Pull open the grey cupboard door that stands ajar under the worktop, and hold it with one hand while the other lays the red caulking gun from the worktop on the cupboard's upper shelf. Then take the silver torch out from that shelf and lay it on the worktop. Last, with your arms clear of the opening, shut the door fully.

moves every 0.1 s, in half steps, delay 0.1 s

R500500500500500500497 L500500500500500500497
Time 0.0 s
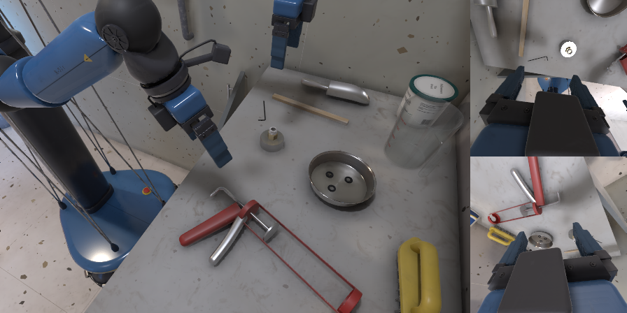C550 R489591334535594498447521582094e398570353 L528583398500600500456500410094e460549431

R500500500492480500500 L500500500500520500500
R498498500482450501500 L500498500500554500500
R498498500475434501500 L498498500500572500500
R498500500473428501497 L498498500500576500497
R497502506480446498500 L500504502501558496500
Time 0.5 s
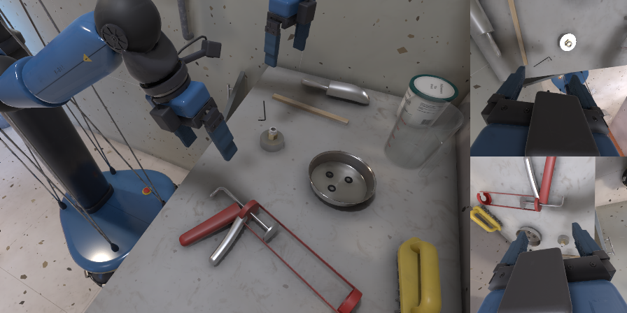C550 R488591334535594498416532545088e398570353 L528583398500600500419500441088e460549431

R495506513491474494497 L501510504501526492497
R489510524496488489500 L502518511503510486500
R483516537496488481497 L503524515502508478497
R477520548496484477500 L498530522503510474500
R471522556497482475497 L493532527506512471497
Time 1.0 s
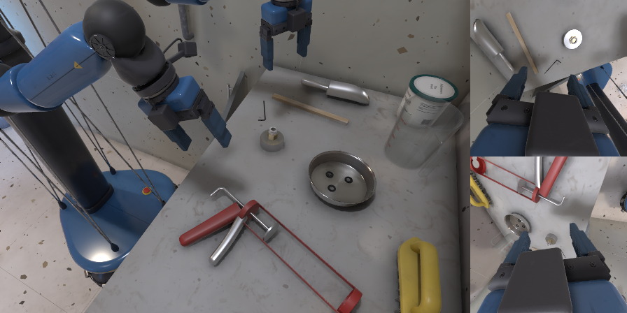C550 R485595342547588500415546526082e386578358 L529589401516599501411515456082e452559434

R466524561495480475500 L486530532508514469500
R461526564494480477500 L479528537510514471497
R459526567494478477500 L474528540509514473500
R458528571494476478500 L471528543509516473500
R454530571494476480500 L464526548511518474500
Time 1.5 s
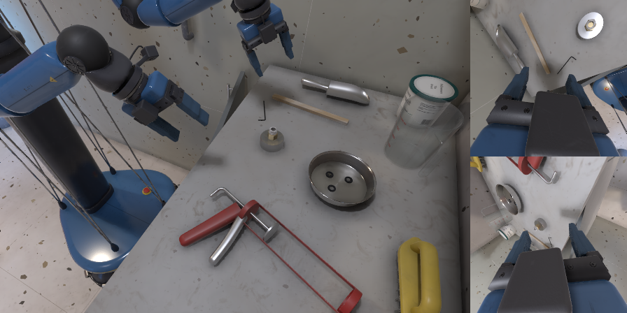C550 R474602360565575507424565506079e362586365 L523597412543590505414542471076e433576443

R450530572494476480497 L460526551513518474500
R450526570495478483500 L455526555515520476500
R453524566495478485500 L448526557514520478500
R462522552494482489497 L446526559514520478500
R473514536497488493500 L444528561516520479500
